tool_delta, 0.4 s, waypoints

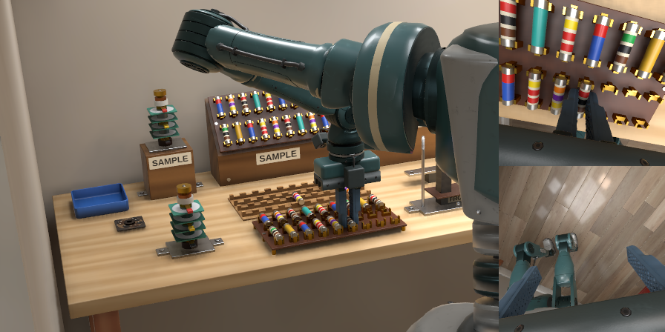R 755 359 1093, 0 100 0, 87 0 -49, 110. L 141 619 1403, 0 100 0, 96 0 27, 11. Base. Camera 648, -2 34 94, 100 7 0

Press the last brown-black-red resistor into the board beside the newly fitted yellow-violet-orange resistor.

R500500500 L500500500500500500515
